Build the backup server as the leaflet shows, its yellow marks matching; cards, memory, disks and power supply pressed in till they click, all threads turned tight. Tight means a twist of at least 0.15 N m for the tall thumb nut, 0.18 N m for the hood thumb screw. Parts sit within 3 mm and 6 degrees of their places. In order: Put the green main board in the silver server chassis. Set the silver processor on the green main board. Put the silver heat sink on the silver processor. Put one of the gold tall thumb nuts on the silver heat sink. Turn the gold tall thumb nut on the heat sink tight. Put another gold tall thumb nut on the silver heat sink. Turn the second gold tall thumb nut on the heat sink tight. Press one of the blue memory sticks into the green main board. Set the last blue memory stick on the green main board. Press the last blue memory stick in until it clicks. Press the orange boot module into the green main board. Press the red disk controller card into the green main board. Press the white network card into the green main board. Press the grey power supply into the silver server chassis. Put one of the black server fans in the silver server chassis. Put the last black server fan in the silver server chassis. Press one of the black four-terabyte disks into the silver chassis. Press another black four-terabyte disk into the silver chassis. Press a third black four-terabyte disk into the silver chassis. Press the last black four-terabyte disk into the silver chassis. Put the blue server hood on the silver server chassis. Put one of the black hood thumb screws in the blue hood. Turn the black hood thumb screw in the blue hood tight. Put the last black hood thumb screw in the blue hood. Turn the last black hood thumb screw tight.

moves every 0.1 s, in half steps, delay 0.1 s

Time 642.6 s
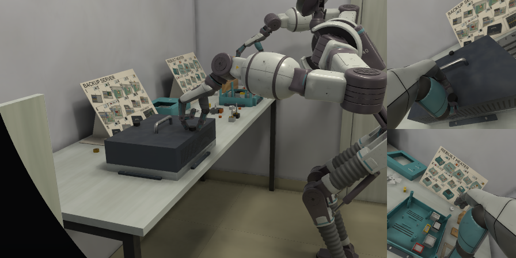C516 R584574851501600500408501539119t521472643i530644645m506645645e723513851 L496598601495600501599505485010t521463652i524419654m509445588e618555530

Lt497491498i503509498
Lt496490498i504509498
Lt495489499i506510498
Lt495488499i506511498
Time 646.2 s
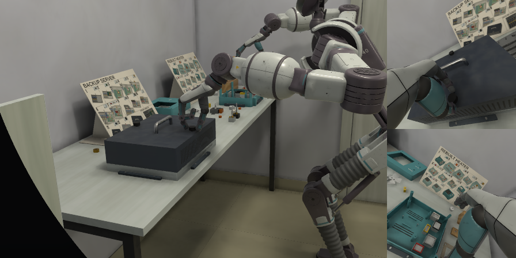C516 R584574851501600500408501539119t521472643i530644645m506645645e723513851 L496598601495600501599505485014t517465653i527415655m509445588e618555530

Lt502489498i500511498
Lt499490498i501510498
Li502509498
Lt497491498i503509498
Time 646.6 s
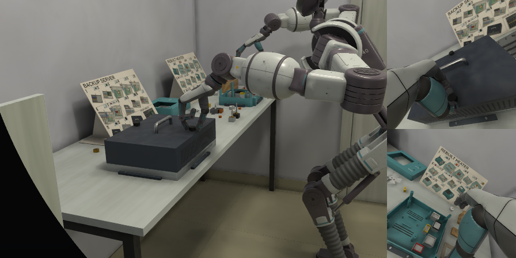C516 R584574851501600500408501539119t521472643i530644645m506645645e723513851 L496598601495600501599505485010t521462653i523419654m509445588e618555530

Lt496490498i505510498
Lt495489498i506510498
Lt495488498i506511498
Lt495487498i505512498
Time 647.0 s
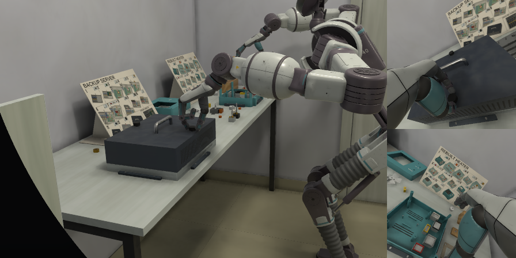C516 R584574851501600500408501539119t521472643i530644645m506645645e723513851 L496598601495600501599505485008t515461653i530421654m509445588e618555530

Lt497486499i504512498
Li502512498
Lt496495500i503503500
Lt495499499i504499499
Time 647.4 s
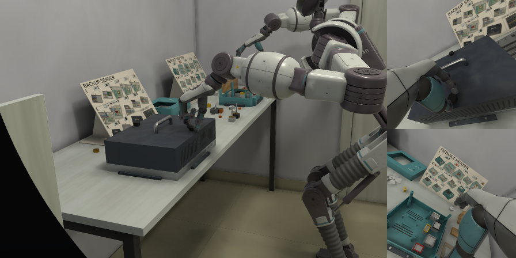C516 R584574851501600500408501539119t521472643i530644645m506645645e723513851 L496598602495600501599505485000t507456653i538427655m509445588e618555530

Lt495500499i504498499
Lt499503500i501495500
Lt506508500i494492500
Lt514510500i487491500
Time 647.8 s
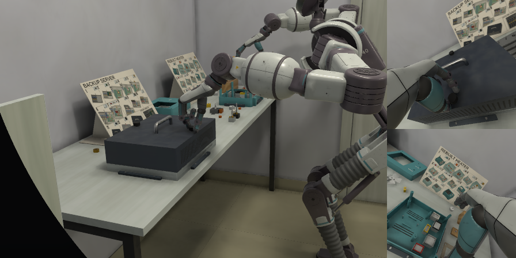C516 R584574851501600500408501539119t521472643i530644645m506645645e723513851 L496598601495600501599505485003t503457653i541423654m509445588e618555530

Lt517508500i485493500
Lt513503499i489498500
Lt507496499i495504499
Lt503491499i499510499
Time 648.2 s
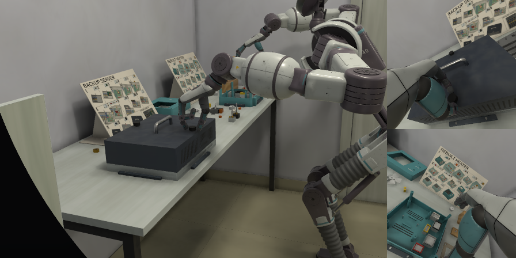C516 R584574851501600500408501539119t521472643i530644645m506645645e723513851 L496598601495600501599505485014t521465653i524416654m509445588e618555530

Lt501489499i500511499
Lt498491499i501509499
Li503509498
Lt496490498i504509498
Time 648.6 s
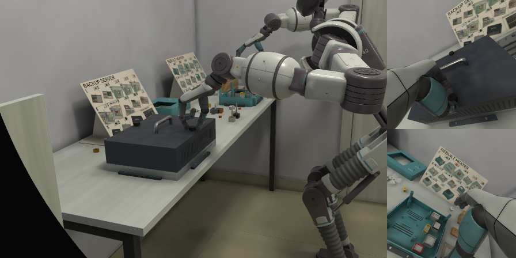C516 R584574851501600500408501539119t521472643i530644645m506645645e723513851 L496598602495600501599505485009t521462653i524420655m509445588e618555530

Lt495489497i505510497
Lt495488498i506511498
Lt495487498i506512498
Lt496486498i505512497
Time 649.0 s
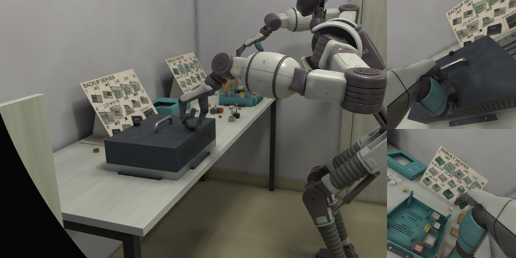C516 R584574851501600500408501539119t521472643i530644645m506645645e723513851 L496598602495600501599505485007t514460653i531422655m509445588e618555530

Lt498486498i503512497
Lt500487498i501511497
Lt496498500i503501500
Lt495501500i504498500
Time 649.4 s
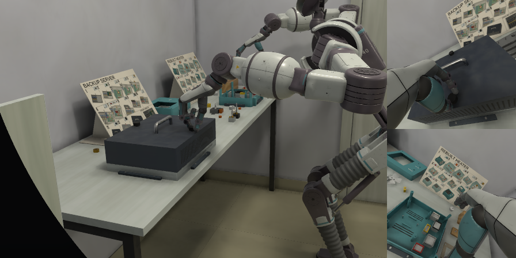C516 R584574851501600500408501539119t521472643i530644645m506645645e723513851 L496598602495600501599505485000t506455653i538427654m509445588e618555530

Lt497502500i503496500
Lt503506500i498493500
Lt511509500i490491500
Lt516509500i484492500
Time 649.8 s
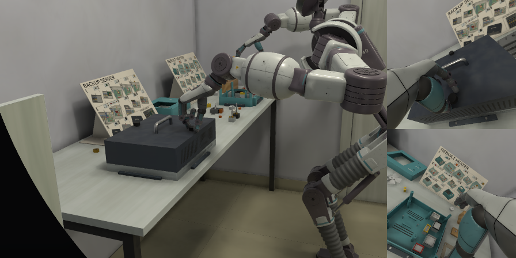C516 R584574851501600500408501539119t521472643i530644645m506645645e723513851 L496598601495600501599505485005t505459653i539422654m509445588e618555530

Lt514505499i486496500
Lt509499499i492502500
Lt504493499i498508499
Lt502489498i500511498
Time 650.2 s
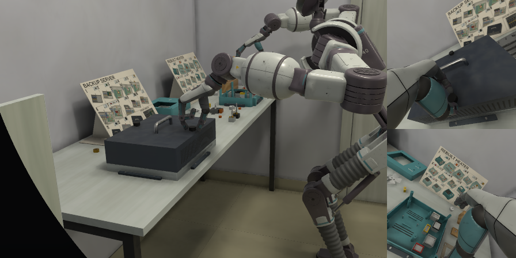C516 R584574851501600500408501539119t521472643i530644645m506645645e723513851 L496598601495600501599505485013t521464652i524417654m509445588e618555530

Lt499490498i501510498
Lt498491498i502509498
Lt497490498i504509498
Lt496490498i505510498
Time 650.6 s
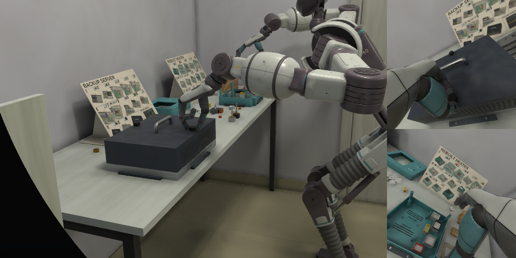C516 R584574851501600500408501539119t521472643i530644645m506645645e723513851 L496598601495600501599505485010t520462653i524420654m509445588e618555530

Lt495489498i506511498
Lt495488498i506512497
Lt495487499i505512498
Lt497486499i503512498
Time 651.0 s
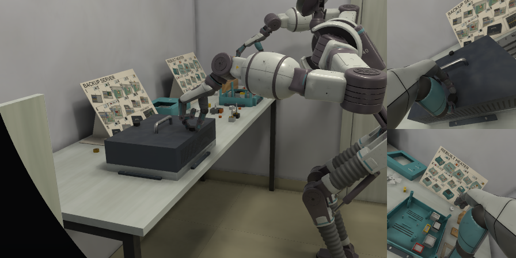C516 R584574851501600500408501539119t521472643i530644645m506645645e723513851 L496598601495600501599505485005t512460653i533423655m509445588e618555530

Lt499486499i501511498
Lt496496499i503502499
Lt496500499i505499499
Lt496501500i504497500
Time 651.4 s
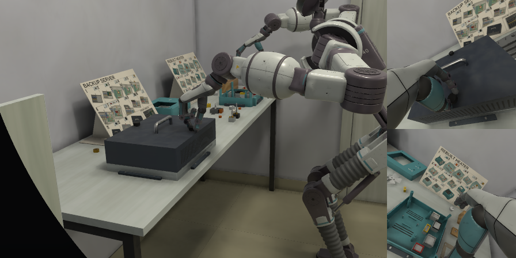C516 R584574851501600500408501539119t521472643i530644645m506645645e723513851 L496598602495600501599505485000t505455653i538427655m509445588e618555530

Lt500504500i500495500
Lt508508500i493492500
Lt515509500i486491500
Lt516508499i485493500
